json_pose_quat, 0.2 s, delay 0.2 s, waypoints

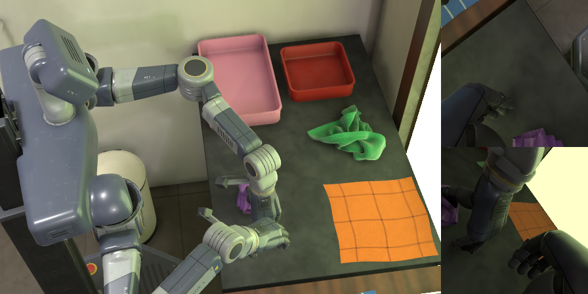R 393 -280 121, 8 4 -100, 92 38 9, 44, tips 15 17 124, 21 76 126, 4 76 126, -13 77 121, -28 79 109. L 429 -129 49, 8 57 -82, 11 81 57, 91, tips 16 7 124, 21 -100 126, 4 -99 126, -14 -101 123, -29 -98 106. Base. Camera 110 -959 1429, 17 60 -78, 94 -33 -5
{"right": {"position": [0.393, -0.280, 0.121], "rotation": [0.022, 0.557, 0.829, 0.038], "gripper": 0.044, "thumb": [0.015, 0.017, 0.124], "index": [0.021, 0.076, 0.126], "middle": [0.004, 0.076, 0.126], "ring": [-0.013, 0.077, 0.121], "little": [-0.028, 0.079, 0.109]}, "left": {"position": [0.429, -0.129, 0.049], "rotation": [0.021, 0.062, 0.952, 0.300], "gripper": 0.091, "thumb": [0.016, 0.007, 0.124], "index": [0.021, -0.100, 0.126], "middle": [0.004, -0.099, 0.126], "ring": [-0.014, -0.101, 0.123], "little": [-0.029, -0.098, 0.106]}, "base": [0.000, 0.000, 0.000]}

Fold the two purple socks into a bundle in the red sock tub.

{"right": {"middle": [0.004, 0.077, 0.126]}, "left": {"position": [0.424, -0.143, 0.069], "rotation": [0.011, 0.013, 0.967, 0.255], "gripper": 0.095, "thumb": [0.015, 0.009, 0.124], "index": [0.021, -0.103, 0.125], "middle": [0.004, -0.103, 0.126], "ring": [-0.012, -0.103, 0.122], "little": [-0.028, -0.101, 0.104]}}
